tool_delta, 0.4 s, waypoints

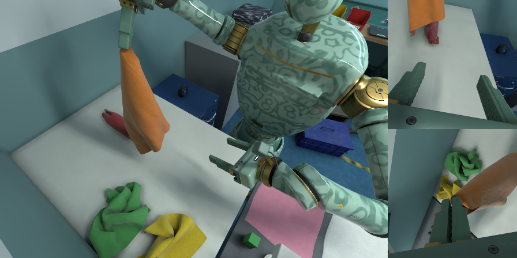R -136 186 363, -22 80 -56, -14 55 83, 2. L 98 427 252, -65 43 62, 69 0 72, 70. Base. Camera 1405, 3 79 61, 100 -4 0

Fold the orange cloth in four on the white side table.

R500500500500500499501 L500501500499501501500 B500500500
